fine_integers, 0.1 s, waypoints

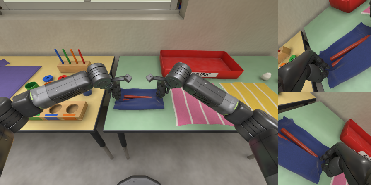R 547 -111 45, -12 6 -99, 99 6 -12, 4, tips 11 37 122, 24 55 127, 2 57 127, -13 56 122, -28 57 109. L 536 114 45, -15 -6 -99, -99 4 15, 1, tips 13 -38 123, 23 -52 126, 3 -56 126, -13 -55 122, -28 -57 110. Base. Head 0 40. Camera 141 0 512, 68 0 -74, 0 -100 0
54738,-11125,4496,-20700,-21845,624,368,1111,3707,12191,2439,5470,12692,150,5681,12678,-1257,5595,12166,-2785,5710,10896,53622,11366,4514,20739,-21510,-890,93,1277,-3807,12346,2317,-5218,12621,252,-5580,12613,-1270,-5539,12160,-2781,-5676,10954,0,0,0,8,6978

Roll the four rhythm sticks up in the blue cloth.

54338,-11125,4696,-20911,-21993,258,1588,1282,3085,12342,2358,6238,12706,247,6192,12594,-1257,6095,12166,-2786,6384,10897,53022,11365,4514,20902,-21702,-543,1319,1367,-3373,12367,2215,-6056,12609,372,-5955,12565,-1271,-5954,12161,-2782,-6202,10954,-4,44,-1,132,6978
